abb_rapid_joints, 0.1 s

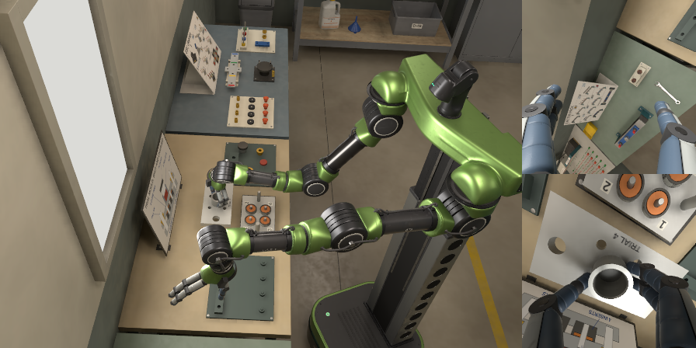R joints 18 26 79 -34 -84 -122, 614 -455 984, 0 0 -100, -21 98 0, 45, tips 0 -30 145, 12 31 147, -12 32 147. L joints -4 93 12 3 -115 4, 848 158 1351, 49 -3 -87, -87 -1 -49, 126, tips 0 75 145, 12 -74 147, -12 -74 147. Torso joints 737. Base. Camera 972 828 2561, -27 -63 -73, -93 35 4
T_ROB_R: MoveAbsJ [17.5,25.8,79.5,-34.4,-83.6,-122.1], vmax, fine, tool0;
T_ROB_R: g_MoveTo 44.7;
T_ROB_R: Set_thumb [0.0,-30.4,144.8];
T_ROB_R: Set_index [11.5,31.2,146.8];
T_ROB_R: Set_middle [-11.5,31.5,147.0];
T_ROB_L: MoveAbsJ [-4.2,92.6,12.2,2.9,-114.8,4.4], vmax, fine, tool0;
T_ROB_L: g_MoveTo 126.1;
T_ROB_L: Set_thumb [0.0,75.2,145.4];
T_ROB_L: Set_index [11.5,-74.1,146.5];
T_ROB_L: Set_middle [-11.5,-74.1,146.5];
Set_torso [736.8];
Set_base [0.0,0.0,0.0];

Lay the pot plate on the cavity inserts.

T_ROB_R: MoveAbsJ [17.1,17.8,95.5,-34.3,-90.8,-126.2], vmax, fine, tool0;
T_ROB_R: g_MoveTo 29.7;
T_ROB_R: Set_thumb [0.0,-6.4,136.5];
T_ROB_R: Set_index [11.5,10.6,141.3];
T_ROB_R: Set_middle [-11.5,10.9,141.6];
T_ROB_L: MoveAbsJ [-4.1,92.3,12.8,2.9,-115.3,4.4], vmax, fine, tool0;
